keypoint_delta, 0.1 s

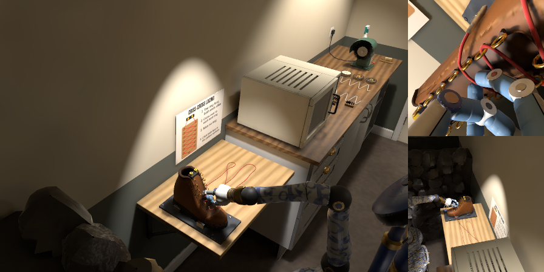R 66 1093 1207, -65 51 57, -51 26 -82, 14, tips 0 28 100, 8 3 147, -8 4 147. Base. Camera 2038, 3 54 84, 100 -5 0

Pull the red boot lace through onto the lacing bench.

R500500500498501496502499504t500499499i497500499m503499499 B500500500
